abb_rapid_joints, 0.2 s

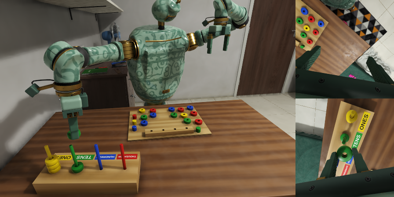R joints 110 65 -88 59 -139 120 43, 526 -597 194, 1 -12 -99, -100 1 -1, 35. L joints 131 43 -84 118 -105 128 -147, 381 167 326, 0 0 -100, 0 100 0, 110. Torso joints 217. Camera 996 -588 477, -81 42 -42, 48 87 -5
T_ROB_R: MoveAbsJ [109.8,65.1,-88.3,59.2,-139.4,119.8,42.7], vmax, fine, tool0;
T_ROB_R: g_MoveTo 35.2;
T_ROB_L: MoveAbsJ [131.4,43.4,-84.0,117.7,-105.1,128.0,-146.8], vmax, fine, tool0;
T_ROB_L: g_MoveTo 110.0;
Set_torso [216.5];

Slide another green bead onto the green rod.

T_ROB_R: MoveAbsJ [108.5,64.6,-88.0,55.9,-138.6,117.7,41.3], vmax, fine, tool0;
T_ROB_R: g_MoveTo 0.5;
T_ROB_L: MoveAbsJ [131.4,43.3,-84.0,117.6,-105.1,128.0,-146.7], vmax, fine, tool0;
